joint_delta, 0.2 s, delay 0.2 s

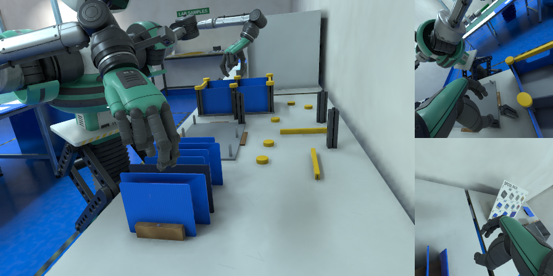R joints 105 52 -87 99 -117 80 -117, 604 -226 1009, 0 1 -100, 97 -26 0, 42, tips 15 18 125, 24 75 125, 6 76 126, -10 40 66, -21 39 60. L joints 69 115 -60 105 131 -115 -130, 217 491 1004, 0 -1 -100, 63 78 -1, 42, tips 15 -18 124, 24 -75 125, 7 -76 126, -10 -40 66, -21 -39 59. Torso joints 217. Base. Camera 947 -470 1184, -65 68 -35, 74 66 -10

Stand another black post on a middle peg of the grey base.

R500500500500500500500501t500500500i500500500m500500500r500500500l500500500 L350530533525458560319499t500500500i500500500m500500500r500500500l501500500 B500500500
